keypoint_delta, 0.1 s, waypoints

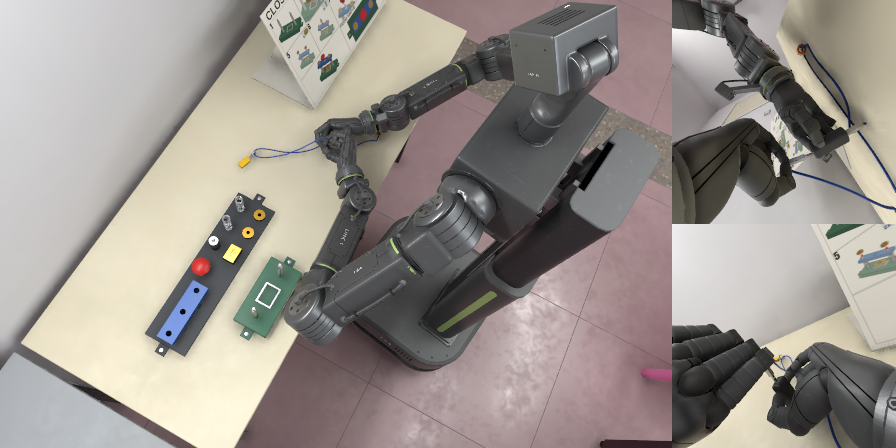R 67 1240 652, -52 29 -80, -84 -1 54, 7, tips 15 25 91, 15 51 92, 6 38 53, -9 37 47, -18 35 43. L 67 1187 660, -76 21 61, -59 18 -79, 0, tips 14 -33 91, 16 -43 92, 6 -38 53, -9 -36 47, -19 -35 43. Base. Camera 1292, 7 94 35, 100 -8 0

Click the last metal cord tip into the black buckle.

R500500500494499504505499496t500509496i501491495m500500500r500499500l501499501 L499498501502502502502502502t501497498i501503498m500500500r500500501l501500501 B500500500
